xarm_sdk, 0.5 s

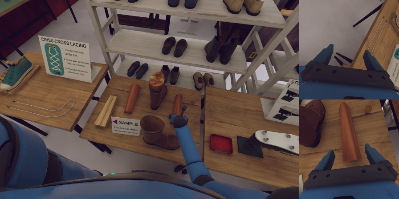R 561 -124 92, 61 -5 -79, -8 -100 0, 94. L 199 646 284, 15 55 -82, 90 27 35, 94. Base. Head 8 56. Camera 100 10 968, 55 8 -83, 15 -99 0
right.set_servo_cartesian([561.2, -124.4, 91.9, -180.0, -38.1, -4.8])
right.set_gripper_position(850)
left.set_servo_cartesian([199.4, 645.7, 284.3, 156.9, -27.2, 117.8])
left.set_gripper_position(850)
base.move(0.0, 0.0, 0.0)
head.move(8.4, 56.3)

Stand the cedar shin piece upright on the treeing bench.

right.set_servo_cartesian([564.6, -123.8, 42.5, -179.9, -38.1, -5.0])
base.move(0.1, 0.0, 0.0)
